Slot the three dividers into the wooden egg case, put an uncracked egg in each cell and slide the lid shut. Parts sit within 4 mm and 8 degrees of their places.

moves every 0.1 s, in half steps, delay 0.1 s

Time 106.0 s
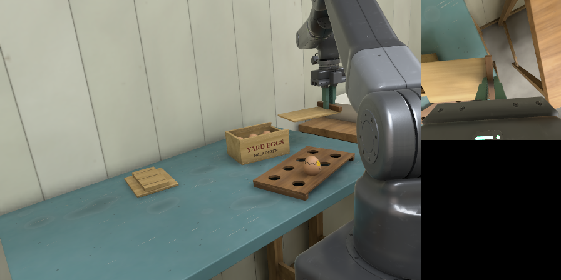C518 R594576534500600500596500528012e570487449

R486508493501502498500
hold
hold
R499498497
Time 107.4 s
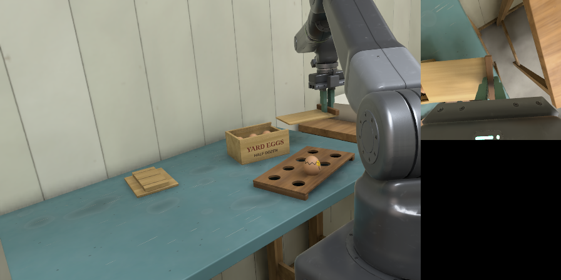C518 R591579534500600500597500524012e569487450

R484510492
R490506493
R496506495
R498506496
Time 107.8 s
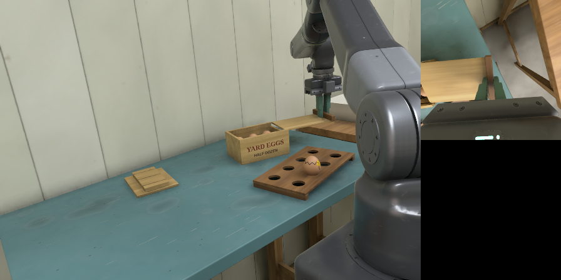C518 R588583533500600501597500524012e567487450

R499504497
R501502496
R502500494
R501498491
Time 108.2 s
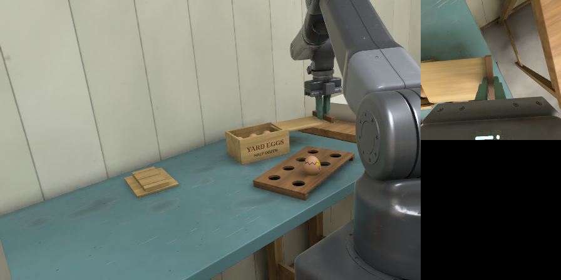C518 R587584533499600501597500524012e567487450

R501496491501498498500
R497496498500494500500
R491498503500492500500
R483498508500490500500
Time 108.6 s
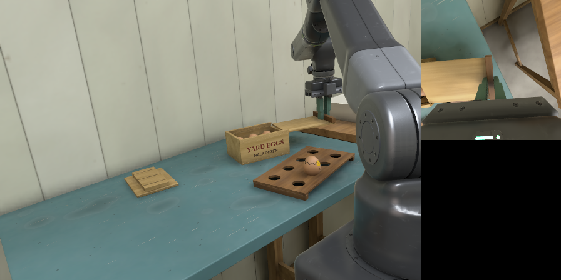C518 R587584532500600501597500526012e567487449

R478496507500488500500
R485496504
hold
R499496497
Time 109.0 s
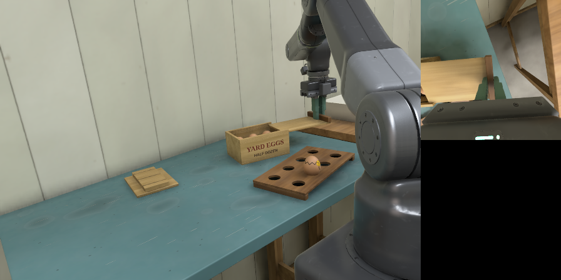C518 R584584534500600500594500533012e565488450

hold
R498498496
R486498493
R470496487503500499500
R456494480
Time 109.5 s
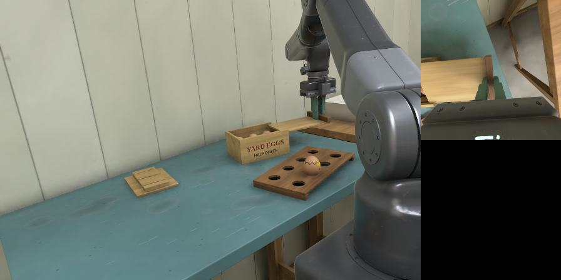C518 R583584533500600500595500533012e564488450

R448494477501500498500
R442496476
R439498476
R439498476
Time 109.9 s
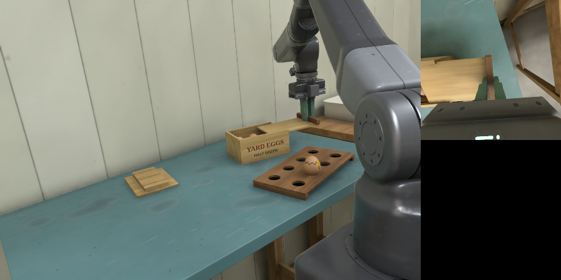C518 R572584530501600501594499533012e558482447

R440498475
R442498476
R443498477
R454496482
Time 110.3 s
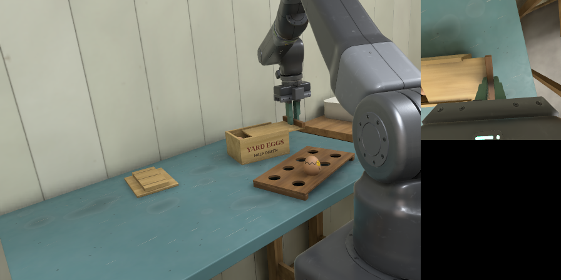C518 R559584525501600501594499533012e552479444

R467496485
R474498488
R481498490500500500515
hold
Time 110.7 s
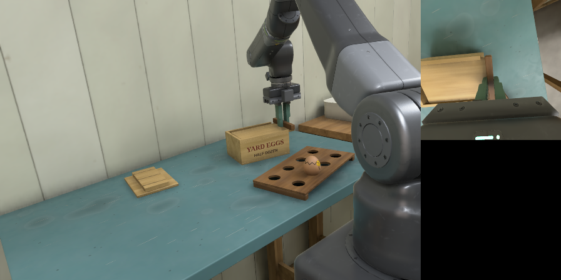C518 R551584522501600501594499533012e548477442

R497498498
hold
hold
hold
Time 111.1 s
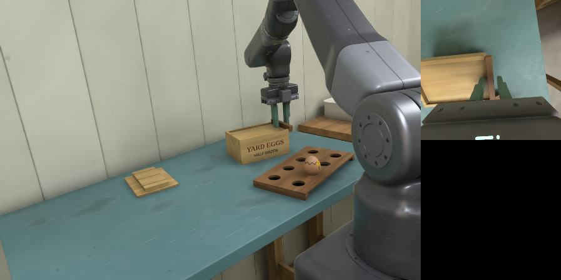C518 R550584522501600501594499533027e547477442

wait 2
R499480497
R499458497502500501540
R501428496502500501540
R501408496500500500540
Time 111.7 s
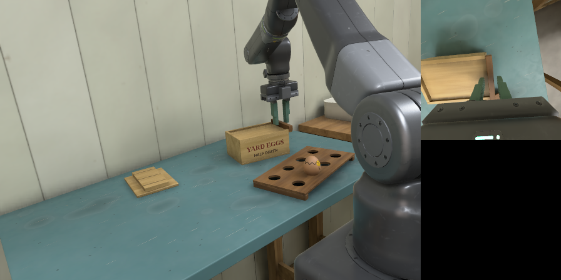C518 R550580522501600501594499533027e547475440

R499398497500500500540
R499404497500500500540
R499426497500500500540
R499452497500500500540
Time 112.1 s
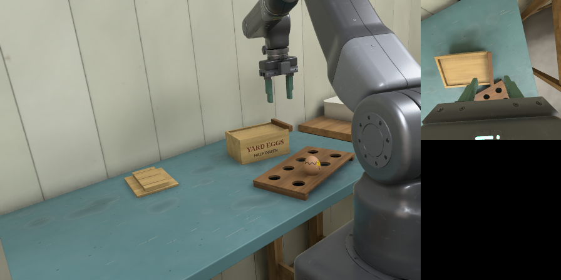C518 R550560522500600502594499533068e548467434

R499476497500500500540
R499492497500500500533
hold
hold
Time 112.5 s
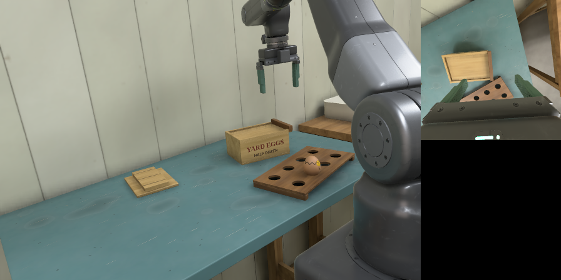C518 R550553522500600502594499533107e549466432

hold
hold
hold
hold
